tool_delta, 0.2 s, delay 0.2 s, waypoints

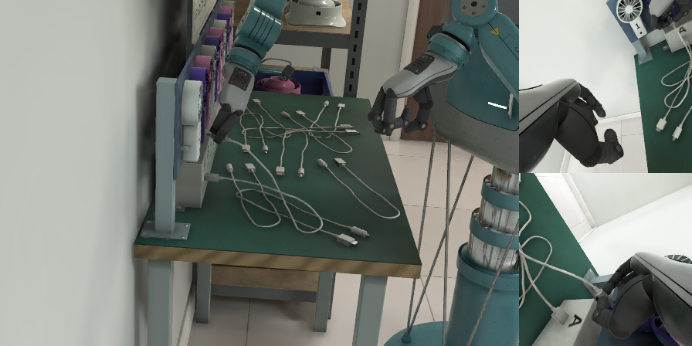R -49 477 1269, -37 93 2, -7 0 -100, 0, tips 18 36 106, 18 57 108, 6 45 62. L 244 394 1115, 0 100 0, 88 0 47, 13, tips 18 -27 106, 17 -67 107, 6 -43 75. Base. Camera 605, 2 39 92, 100 -6 0

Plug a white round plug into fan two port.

R494500502500500499500t500508497i503488492m500500500 L500500501t500500500i500500500m500500500
